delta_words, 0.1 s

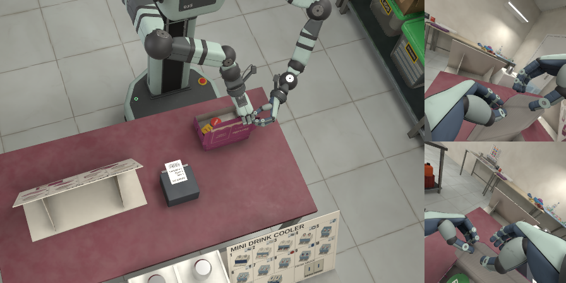R 306 1650 918, 23 97 10, 36 1 -93, 31, tips 12 17 104, 18 61 106, 3 61 105, -11 62 102. L 338 1697 924, -92 23 -33, -36 -10 93, 4, tips 13 -29 104, 18 -46 105, 3 -45 105, -11 -43 103. Base. Camera 1876, 10 90 44, 99 -11 0

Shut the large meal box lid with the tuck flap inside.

R left 1 down 3 away 1 open 1t500500500i500500500m500499500r500501500 L down 2 close 4t501496499i500505499m500503499r500502500 B500500500
